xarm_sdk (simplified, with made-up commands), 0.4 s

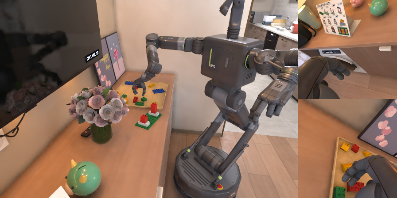R 433 -320 130, 0 0 -100, 47 -88 0, 41, tips 15 19 124, 24 75 126, 6 75 125, -10 40 64, -22 40 58. L 359 419 328, 0 0 -100, -100 0 0, 77, tips 15 0 124, 24 -93 126, 6 -93 125, -10 -40 66, -21 -39 60. Base. Camera 983 671 692, -47 -75 -47, -84 54 0
right.set_servo_cartesian([433.0, -319.7, 130.4, -180.0, -0.3, 28.0])
right.set_gripper_position(360)
right.move_thumb(15.3, 19.0, 124.5)
right.move_index(23.6, 74.6, 125.7)
right.move_middle(6.4, 74.8, 125.3)
right.move_ring(-9.9, 40.4, 64.1)
right.move_little(-21.7, 39.9, 58.0)
left.set_servo_cartesian([359.2, 419.0, 327.9, -179.9, -0.2, -89.9])
left.set_gripper_position(686)
left.move_thumb(15.1, -0.4, 124.4)
left.move_index(24.0, -92.6, 125.6)
left.move_middle(6.4, -93.1, 125.4)
left.move_ring(-9.9, -40.1, 66.1)
left.move_little(-21.5, -39.5, 59.6)
base.move(0.0, 0.0, 0.0)

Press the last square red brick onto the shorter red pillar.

right.set_servo_cartesian([470.7, -416.5, 119.4, -180.5, -0.3, 28.6])
right.set_gripper_position(358)
right.move_thumb(15.1, 19.2, 124.5)
right.move_index(23.6, 74.2, 125.8)
right.move_middle(6.4, 74.4, 125.4)
right.move_ring(-9.9, 40.4, 65.4)
right.move_little(-21.3, 39.4, 59.2)
left.set_servo_cartesian([359.2, 419.1, 327.8, -179.9, -0.2, -89.9])
left.set_gripper_position(684)
left.move_thumb(15.2, 0.0, 124.5)
left.move_index(24.2, -93.2, 125.6)
left.move_middle(6.4, -93.3, 125.4)
left.move_ring(-9.9, -40.2, 65.4)
left.move_little(-21.0, -39.5, 59.3)
base.move(0.1, 0.0, 0.0)
